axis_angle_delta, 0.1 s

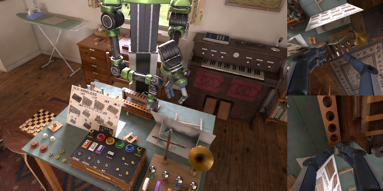R 336 51 107, -4 3 -100, -83 56 5, 2, tips 0 -10 145, 12 10 147, -12 10 147. L 699 124 532, 1 5 -100, 80 60 4, 44, tips 0 31 145, 12 -31 147, -12 -30 147. Base. Camera 1404 -78 1133, -77 5 -64, 4 100 3

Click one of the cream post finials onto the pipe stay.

right position: 0.0 0.0 -0.4; gripper: 0.0; thumb: 0.0 0.9 -0.4; index: 0.0 -0.9 -0.4; middle: 0.0 -0.6 -0.2
left rotation: 0.99 -0.10 0.03 0.1; gripper: 4.4; thumb: 0.0 0.0 0.0; index: 0.0 0.0 -0.1; middle: 0.0 0.0 0.0
base: 0.0 0.0 0.0
